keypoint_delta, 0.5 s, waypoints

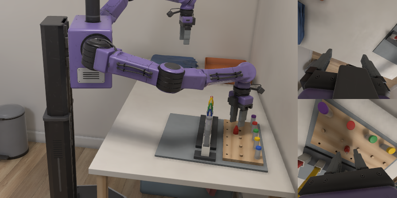R 388 627 1312, 0 100 0, 47 0 -88, 39. L 198 403 1794, 0 100 0, 11 0 -99, 94. Base. Camera 1506, 1 38 92, 100 -4 0

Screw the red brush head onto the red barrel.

R502535502498500500498501500 L500500500 B500500500
